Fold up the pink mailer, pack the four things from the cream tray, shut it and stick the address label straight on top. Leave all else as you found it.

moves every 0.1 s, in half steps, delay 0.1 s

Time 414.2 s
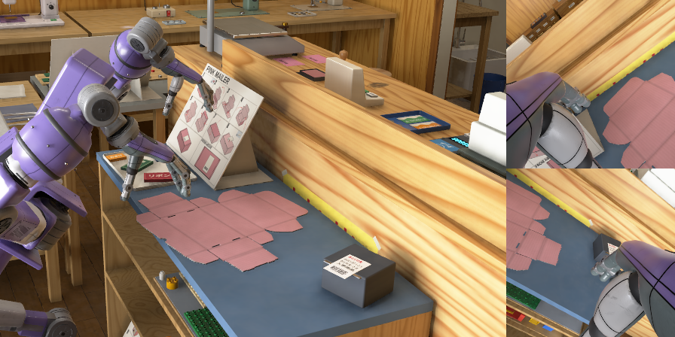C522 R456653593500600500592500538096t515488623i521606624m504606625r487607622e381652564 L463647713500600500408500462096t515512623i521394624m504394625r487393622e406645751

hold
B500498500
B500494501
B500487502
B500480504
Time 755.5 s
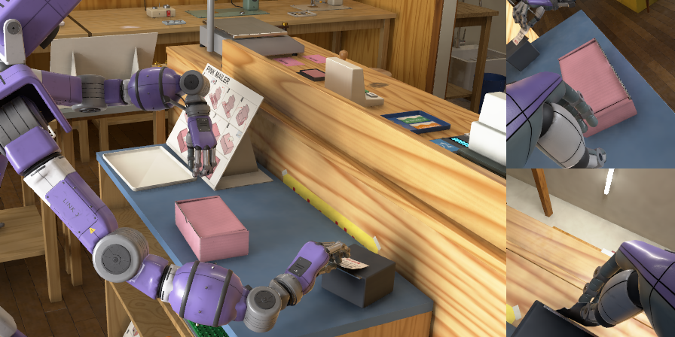C522 R547690596566541563530409528000t513540625i522550624m504555625r487574622e439677564 L468686708486599509458486590029t515475624i521431625m504431625r487430621e395645734

R476444477t502503498i498501500
R479450481t502504497i498504500m500501500
R486466488t502502497i498505500
R494488494t502503497i498505500
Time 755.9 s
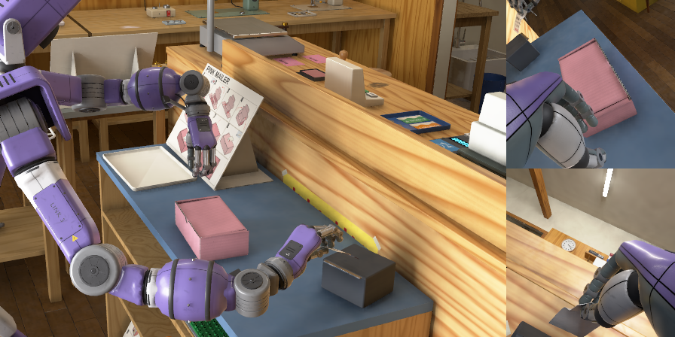C522 R542680592566541563530409528000t514541623i521552624m504556625r487574622e433679557 L468687707486599509458486590029t515475624i521431625m504431625r487430621e395645734

Rt502503498i498502499
Ri500498499
R496500507t502503501i502494499 L501500498
R471500534500506500500t502503502i502492499 L506502490
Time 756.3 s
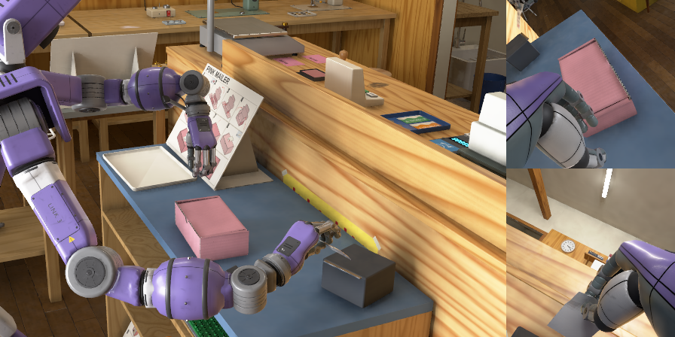C522 R542679592566541563529409528000t515543621i519556624m504556625r487574622e432679557 L468687707486599509458486590029t515475624i521431625m504431625r487430621e395645734

R444500565500510500500t501503502i502492499e429542499 L512502479
R426500580500512500500t501502502i501492499m500499501e417544500 L515504474502502501500
R423496585500514500500t500501501i500491498m500498501e420538507 L517502471
R426496584501514498500t500501499i498492497m500499500e427532511 L518504473500502500500
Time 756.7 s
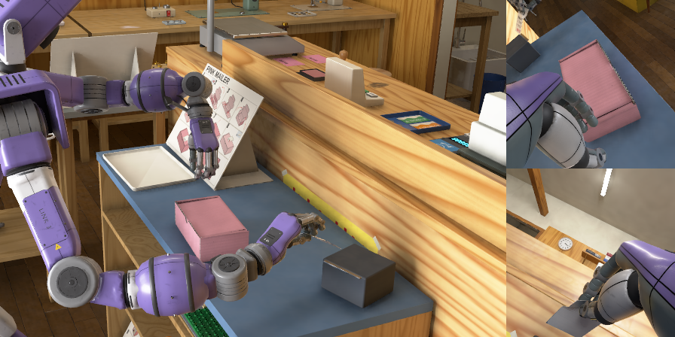C522 R531679604570541558532409526000t515541626i523551625m504556626r487574622e417687557 L470687703486599509459485590029t515475624i521431625m504431625r487430621e399645731

R426496584501512498500e435526513 L518504473
R427498583500512500500e444520514 L515504474
R426498584500512500500e450516515 L516502472500502500500
R426498584501512498500e458514517 L518504473
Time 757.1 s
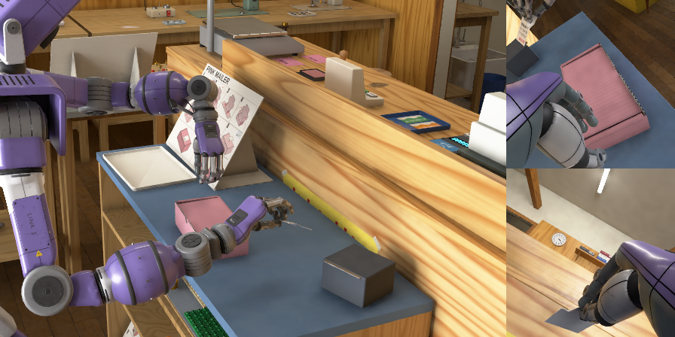C522 R516678622575541551534409523000t514539625i521548624m504555625r487574622e405691559 L474688698486599509459486590029t515475624i521431625m504431625r487430621e403645727

R425498586501512498500e462514522 L519504472
R426496584501512498500e462516534 L518504473501502498500
R427498583500512500500e458520552 L515504474
R426498584500512500500e453522565 L516504472
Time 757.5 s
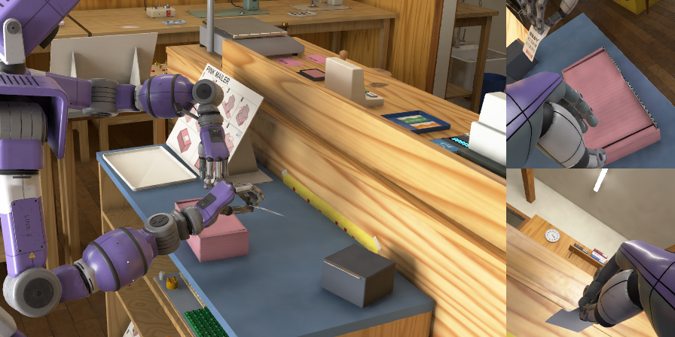C522 R501678639580540544535408519000t514539625i521548624m504555625r487574622e397694566 L477689692486599510461486591029t515475624i521431625m504431625r487430621e406645723

R427498587499512502500e461516560 L518504473500502500500
R429498584500512500500e483510546 L518502473
R430506582500512500500e502506533 L516504472
R444534565500510500500e521502512 L516506472500502500500
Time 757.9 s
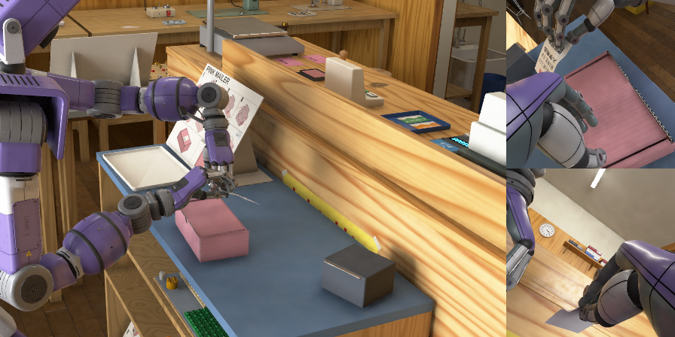C522 R486678656584540537537409516000t514539625i521548624m504555625r487574622e392697577 L481689687486599510462486591029t515475624i521431625m504431625r487430621e410645719

R463558548500506500500e526498503 L516502472
R483560522e518498497 L515504470
R491544508501500498500 L513504466
R492532498501500494500 L510502467
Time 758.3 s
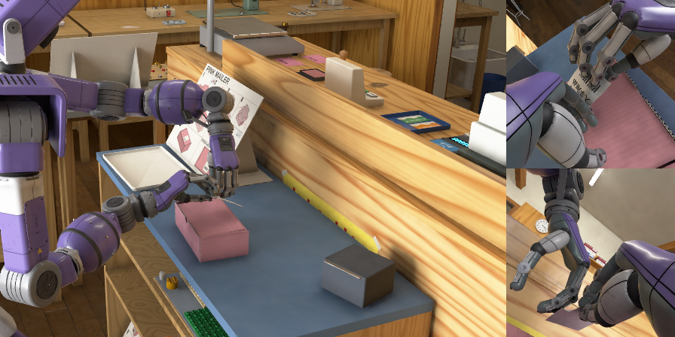C522 R479687664585540533538408514000t514539625i521548624m504555625r487574622e396697577 L484690680486599510462486592029t515475624i521431625m504431625r487430621e414644714

R489530496503500490500 L510502467
R485530494504500489500 L510504467
R485526494504498489500 L510504467
R491516495 L506502478
